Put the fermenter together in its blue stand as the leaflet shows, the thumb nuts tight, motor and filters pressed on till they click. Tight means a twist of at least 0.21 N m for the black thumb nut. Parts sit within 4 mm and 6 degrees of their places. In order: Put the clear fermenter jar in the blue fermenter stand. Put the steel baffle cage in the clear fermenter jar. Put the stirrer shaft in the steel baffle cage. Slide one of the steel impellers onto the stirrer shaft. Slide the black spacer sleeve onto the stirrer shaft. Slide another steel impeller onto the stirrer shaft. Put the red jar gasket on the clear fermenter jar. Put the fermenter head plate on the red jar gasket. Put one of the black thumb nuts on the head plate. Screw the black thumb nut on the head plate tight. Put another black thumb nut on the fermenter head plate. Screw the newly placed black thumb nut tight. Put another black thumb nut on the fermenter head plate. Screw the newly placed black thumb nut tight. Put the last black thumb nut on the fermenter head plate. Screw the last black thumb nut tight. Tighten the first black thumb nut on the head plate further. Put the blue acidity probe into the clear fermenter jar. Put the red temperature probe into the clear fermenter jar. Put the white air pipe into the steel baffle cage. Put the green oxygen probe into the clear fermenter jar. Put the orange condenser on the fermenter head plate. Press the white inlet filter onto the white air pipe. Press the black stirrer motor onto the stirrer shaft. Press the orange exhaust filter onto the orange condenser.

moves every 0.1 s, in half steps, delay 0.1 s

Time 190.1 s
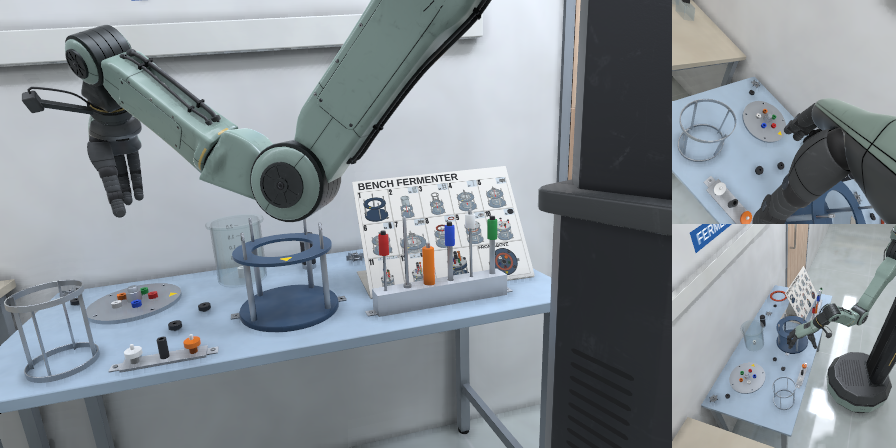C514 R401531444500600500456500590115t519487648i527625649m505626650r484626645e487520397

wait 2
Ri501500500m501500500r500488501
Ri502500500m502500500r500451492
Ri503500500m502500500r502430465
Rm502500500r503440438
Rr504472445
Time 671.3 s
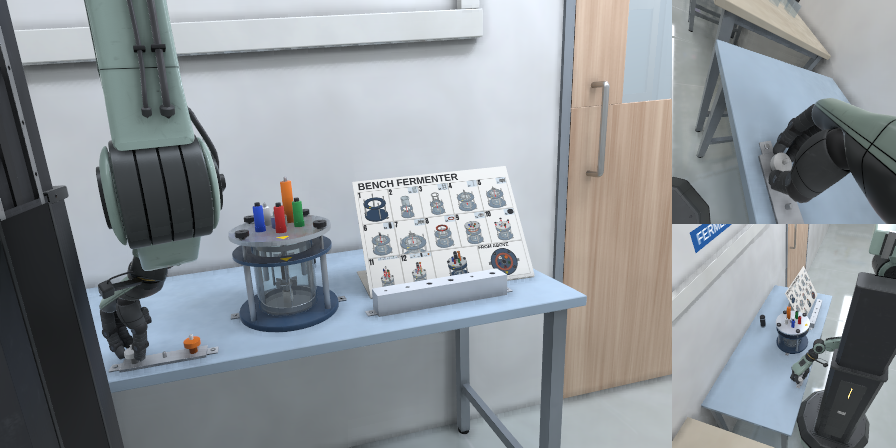C514 R395602441500600500416500555022t520535648i531575650m508577650r487548574e459515356

Rm499486494r500501497
hold
Rt503530489r500501497
Rt503531489i497483494m499485494r500501497
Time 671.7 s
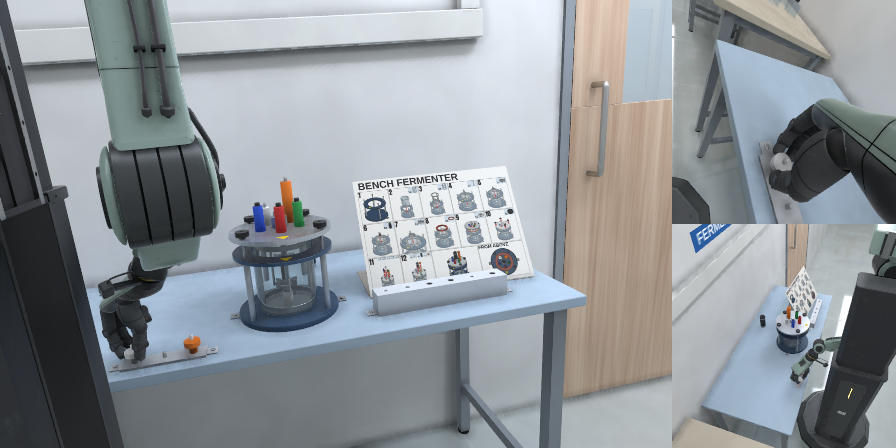C514 R395602441500600500416500555022t520535648i531575650m508577650r487549571e459515356

R500492500
R500476500t503532488m500484493r500502499
R502458504
R506440506
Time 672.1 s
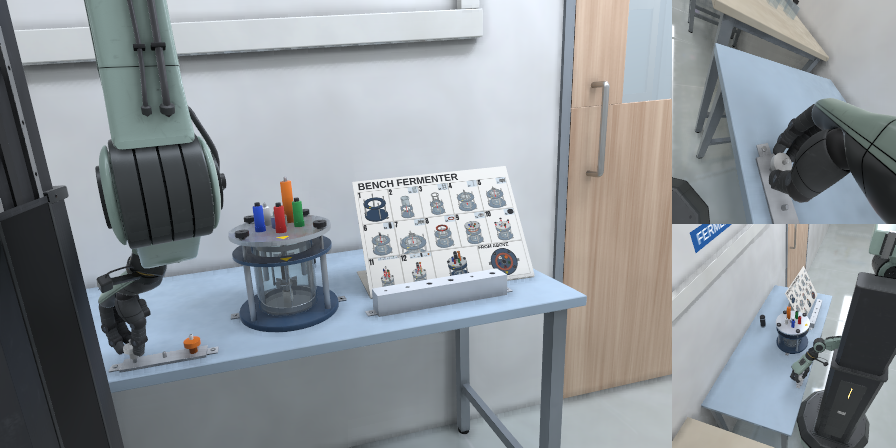C514 R395598441500600500416500555022t520535648i531575650m508577650r487551568e459514355

R520430518
R538430535
R550432549
R553434553
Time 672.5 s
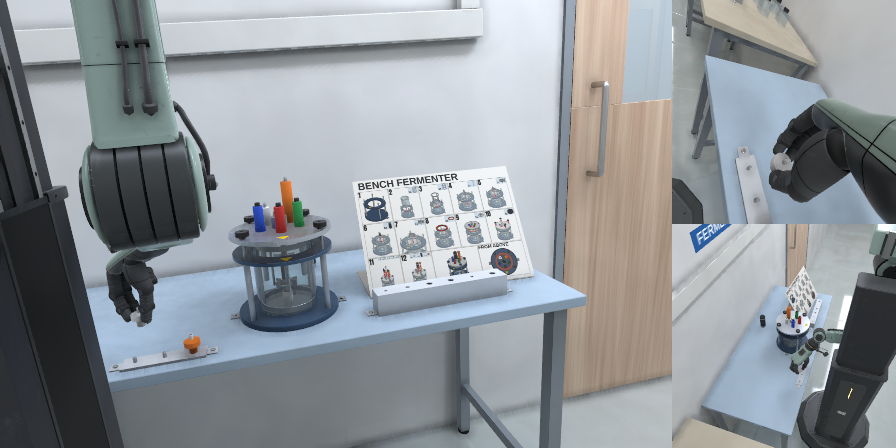C514 R401583446499600500416499555022t520535648i531575650m509577650r487551568e457514353

R554434554
R555434552
R555434552
R554434554
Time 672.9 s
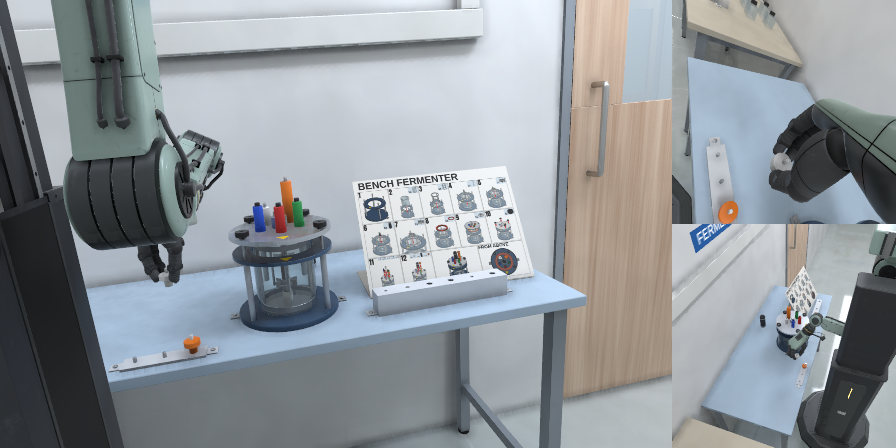C514 R413568458499600500416499555022t520535648i531575650m509577650r487551568e450516358

R554434554
R554432554
R554432554
R555434552
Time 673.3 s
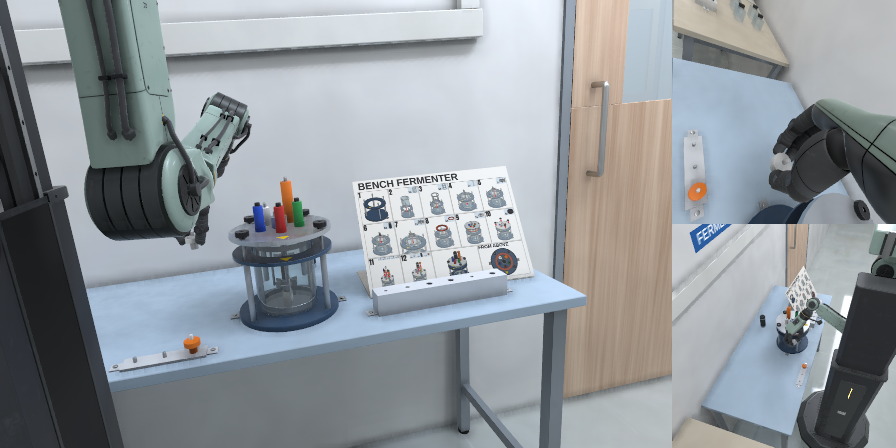C514 R425553469499600500416499555022t520535648i531575650m509577650r487551568e448517372

R556436555
R560440557
R562454561
R566472565
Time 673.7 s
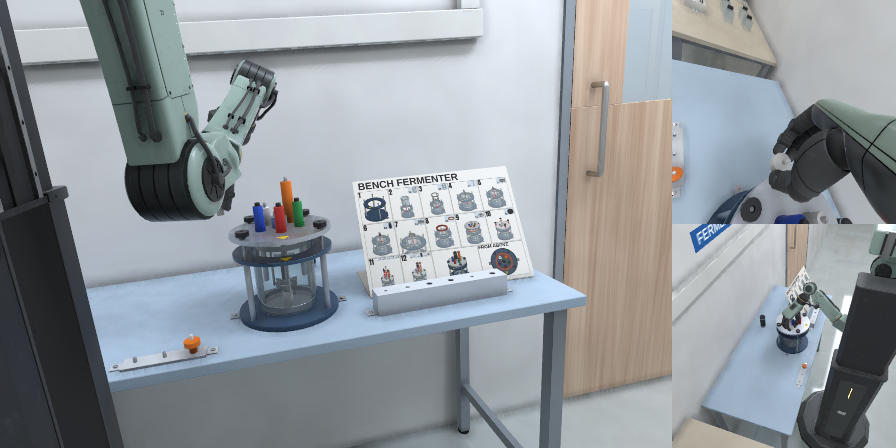C514 R437539481499600500416499555022t520535648i531575650m509577650r487551568e450517389

R569486565
R567494561
R555498552
R540498539
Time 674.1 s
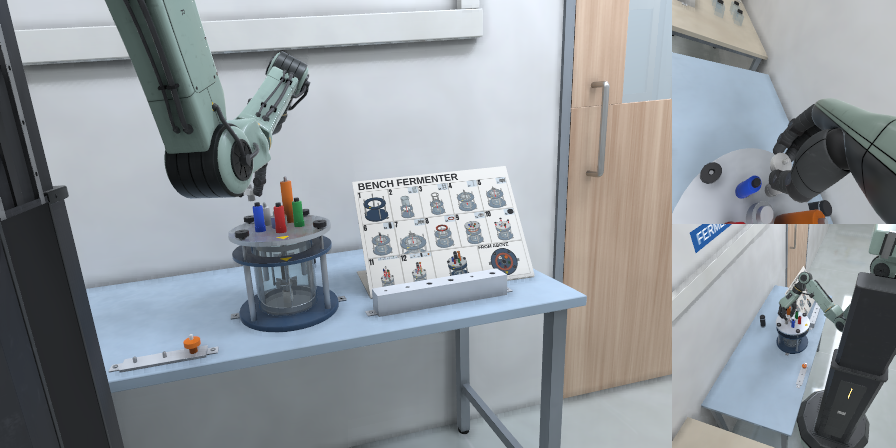C514 R452537496499600499416500555022t520535648i531575650m509577650r487551568e457513406

R522498522
R508500507
R502500501
hold
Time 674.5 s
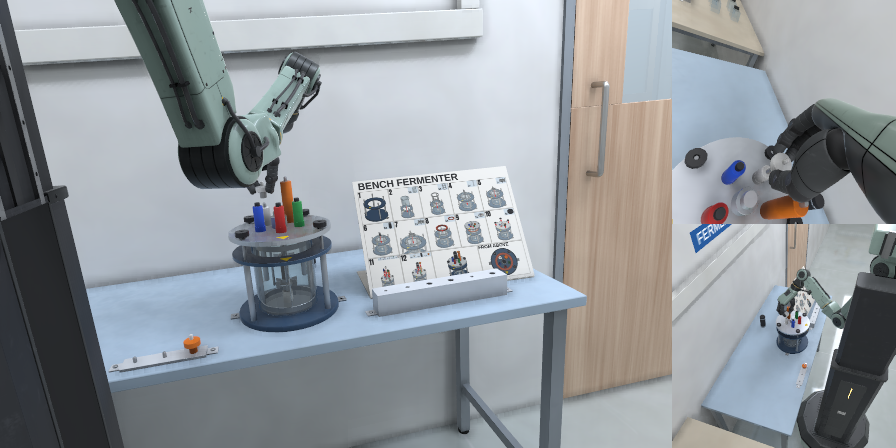C514 R456537500500600500416500555022t520535648i531575650m509577650r487551568e459511412

hold
R500510500
R500518500
R498520499
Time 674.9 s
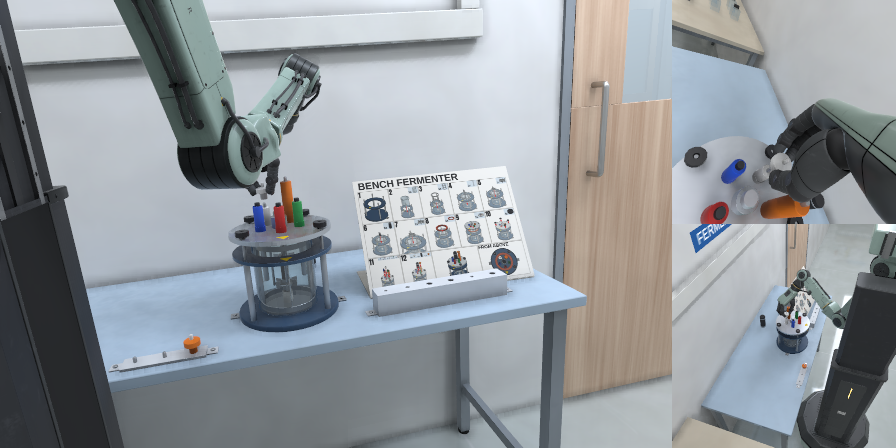C514 R456538500500600500416500555022t520535648i531575650m509577650r487551568e459511412

R498518499
R501512498
hold
R500500500
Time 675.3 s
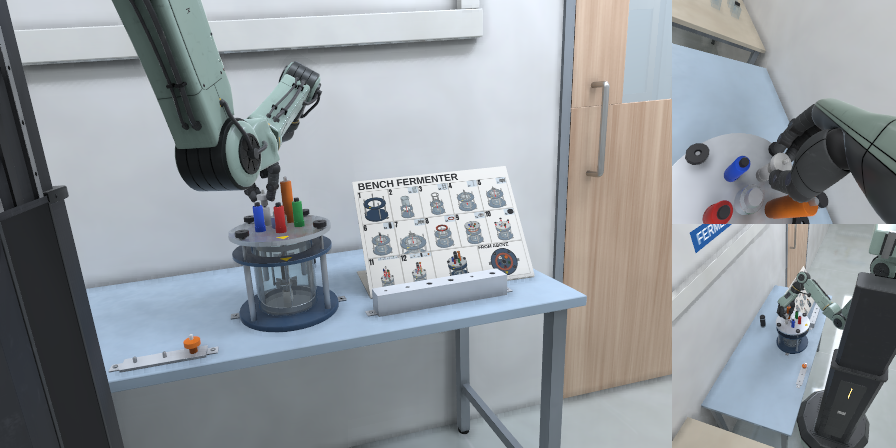C514 R456541500500600500416500555022t520535648i531575650m509577650r487551568e459511410

hold
hold
R500504500
R500510500
R500512500
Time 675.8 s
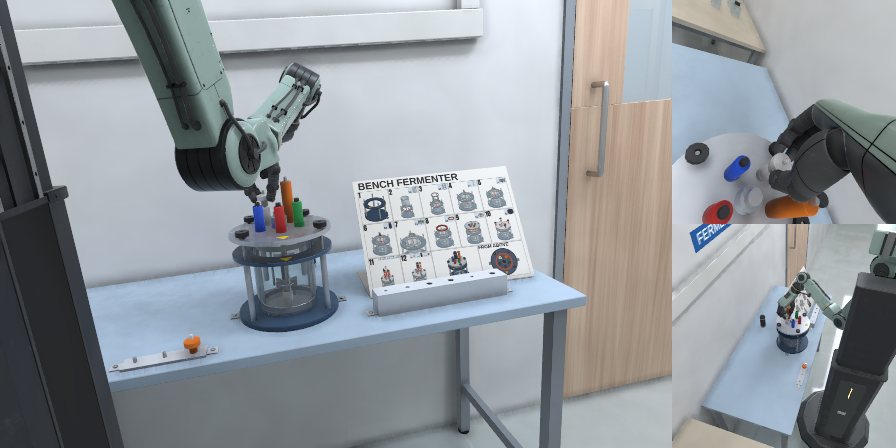C514 R456542500500600500416500555022t520535648i531575650m509577650r487551568e459512410

R500512500
R500510500498502499500
R500510500
hold
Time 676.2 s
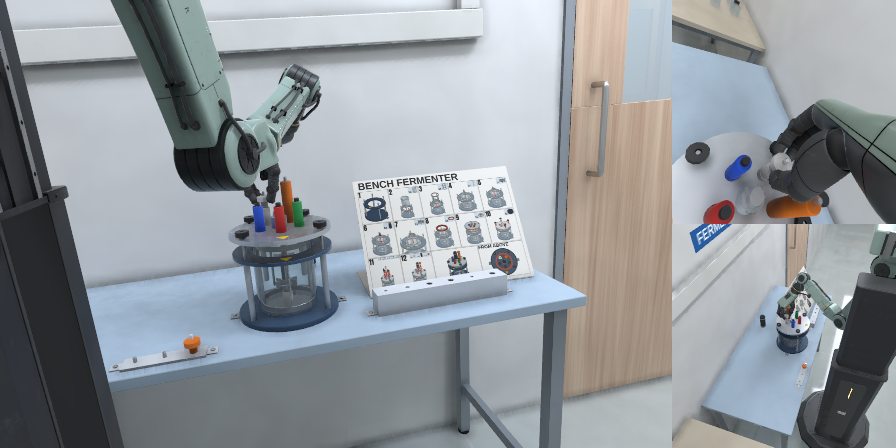C514 R456543500500600500417500555021t520535648i531575650m509577649r487551568e459512410

hold
R500506500
R500502500
R500498500
R500494500
R500494500
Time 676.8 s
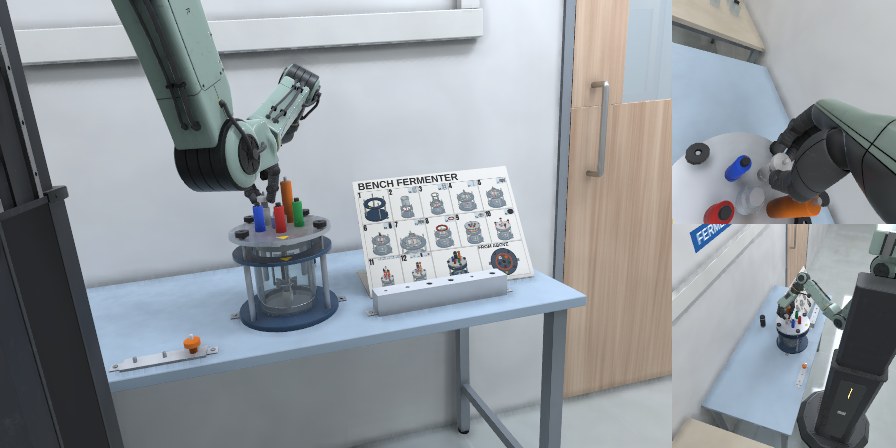C514 R456542500500600499417501556022t520535648i531575650m509577649r487551568e459512410

hold
hold
R500498500
hold
R500504500
